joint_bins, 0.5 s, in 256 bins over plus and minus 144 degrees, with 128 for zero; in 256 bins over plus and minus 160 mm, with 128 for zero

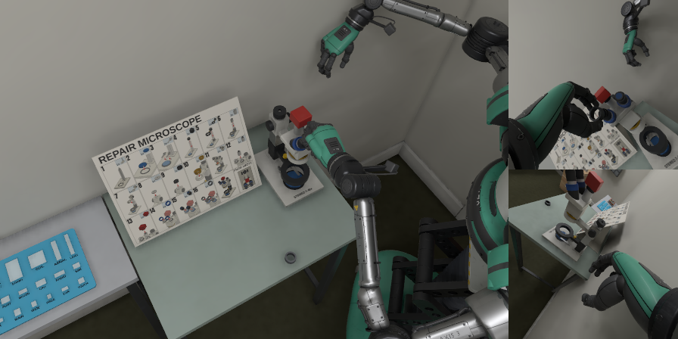R joints 56 75 -41 83 107 -75 -49, 502 -422 234, 0 0 -100, 64 77 0, 46, tips 15 16 125, 24 77 126, 6 77 125, -10 40 66, -21 39 59. L joints 62 35 -53 118 47 -49 15, 504 -60 326, 43 -37 -82, -43 72 -55, 26, tips 15 -26 125, 24 -67 125, 6 -66 126, -10 -41 60, -21 -40 54. Torso joints 279. Base. Camera 479 617 1229, 13 -52 -84, -96 -27 2

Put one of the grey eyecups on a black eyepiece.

128 128 128 128 128 128 128 121 128 128 128 128 128 128 128 128 128 128 128 128 128 128 128 127 127 127 127 126 129 128 30 127 128 128 128 128 128 128 128 128 128 128 127 128 128 128 128 128 128 128
